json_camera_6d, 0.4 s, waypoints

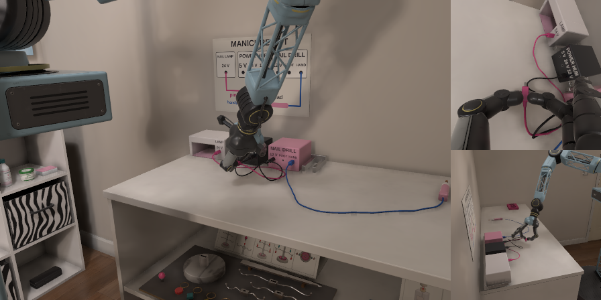R 39 40 1166, -13 57 81, 67 -55 49, 6, tips 0 -17 158, 30 103 173, 0 13 160, -30 94 176. Base. Camera 420, -4 -96 -27
{"arm": {"position": [0.039, 0.040, 1.166], "rotation": [-0.726, -0.612, 0.312, 0.675, -0.548, 0.494], "gripper": 0.006, "thumb": [0.000, -0.017, 0.158], "index": [0.030, 0.103, 0.173], "middle": [0.000, 0.013, 0.160], "ring": [-0.030, 0.094, 0.176]}, "base": [0.000, 0.000, 0.000]}

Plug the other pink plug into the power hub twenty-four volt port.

{"arm": {"position": [0.036, 0.034, 1.198], "rotation": [-0.486, -0.646, 0.588, 0.839, -0.533, 0.107], "gripper": 0.000, "thumb": [0.000, 0.000, 0.147], "index": [0.030, 0.108, 0.170], "middle": [0.000, -0.014, 0.142], "ring": [-0.030, 0.094, 0.176]}, "base": [0.000, 0.000, 0.000]}
